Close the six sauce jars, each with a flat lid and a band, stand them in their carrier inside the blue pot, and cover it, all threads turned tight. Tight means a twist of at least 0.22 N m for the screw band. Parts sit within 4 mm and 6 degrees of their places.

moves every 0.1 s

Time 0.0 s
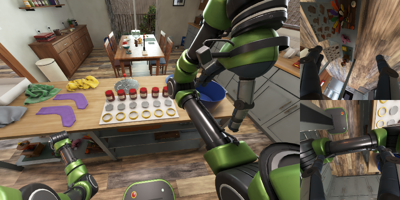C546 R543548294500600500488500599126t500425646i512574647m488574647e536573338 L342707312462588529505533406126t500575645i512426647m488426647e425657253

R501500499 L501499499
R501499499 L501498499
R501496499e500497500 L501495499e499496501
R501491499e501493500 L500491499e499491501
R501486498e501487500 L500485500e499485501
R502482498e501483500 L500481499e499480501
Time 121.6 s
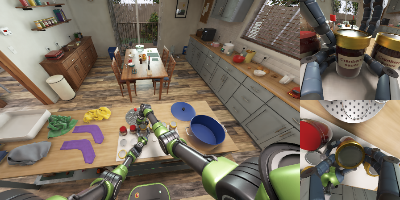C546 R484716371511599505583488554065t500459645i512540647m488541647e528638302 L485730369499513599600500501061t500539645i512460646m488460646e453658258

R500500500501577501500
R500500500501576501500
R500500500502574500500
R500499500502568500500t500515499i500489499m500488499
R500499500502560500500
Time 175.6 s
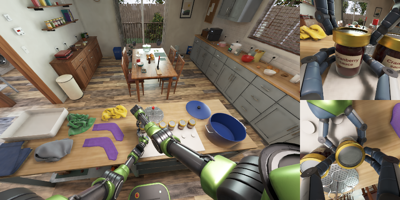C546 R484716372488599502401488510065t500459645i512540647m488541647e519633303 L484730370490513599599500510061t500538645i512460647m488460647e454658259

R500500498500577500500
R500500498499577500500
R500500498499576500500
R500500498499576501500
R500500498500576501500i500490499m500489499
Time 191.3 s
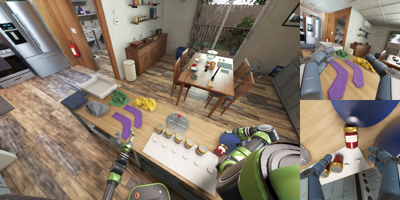C546 R655695327486599491558500418090t500446646i512553647m488553647e599646273 L452682340474483595596489525076t500547645i512454647m488453647e443657204

R503540494
R501541496500501500500
R499535498
R499521499
R499510499
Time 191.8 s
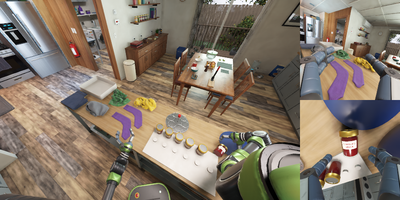C546 R656711325486599490557500418090t500446646i512553647m488553647e600646273 L451682340474484595596489525076t500547645i512454647m488453647e443657204

hold
hold
hold
R498507499500500499500
R496517499
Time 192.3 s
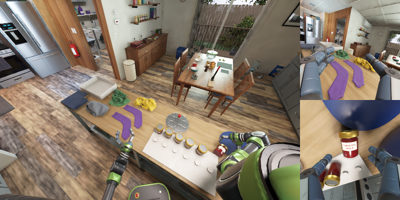C546 R657712326486599491557500418090t500446646i512553647m488553647e600646273 L452682340474483595596489525076t500547645i512454647m488453647e443657204

R495528498
R495534498
R496532498
R497527498
R498522498501500499500
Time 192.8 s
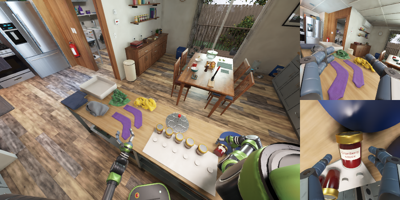C546 R655725325487599490557500418090t500446646i512553647m488553647e601645274 L451682340474483595596489525076t500547645i512454647m488453647e443657204

R498520498
R498518498
R499516499
R499511499
hold
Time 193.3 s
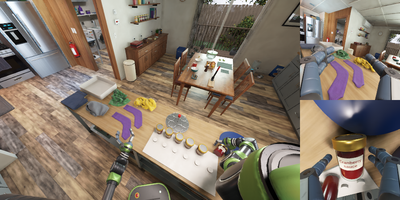C546 R655732325487599491557500418090t500446646i512553647m488553646e603643275 L452682340474483595596489525076t500547645i512454647m488453647e443657204

hold
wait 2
Rt500508500i500492500m500491500
Rt500512500i500488500m500488500
Rt500512500i500488500m500488500
Rt500501500i500499500m500499500
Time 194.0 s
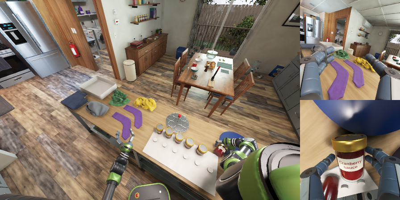C546 R655733325487599491557500418070t500456646i512543647m488543647e603643275 L451682340474483595596489525076t500547645i512454647m488453647e443657204

Rt500507500i500495500m500494500
Rt500519497i500485498m500485498
Rt500530493i500476496m500476496
Rt500529492i500477496m500476496
Ri500477496m500476496
Rt500524495i500479497m500478497
Rt500522495i500481497m500480497
Rt500520496i500482497m500481497
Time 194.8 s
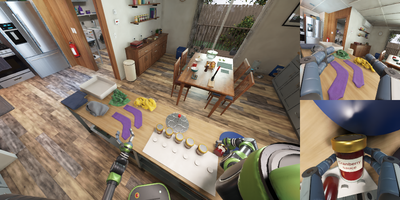C546 R655733325487599491557500418062t500461645i512540647m488540646e603643275 L451682339474483595596489525076t500547645i512454647m488453647e443657204

R499495499t500519497i500483498m500482498
R499489499t500518497i500484498m500483498
R499479499
R499469499
R499460498
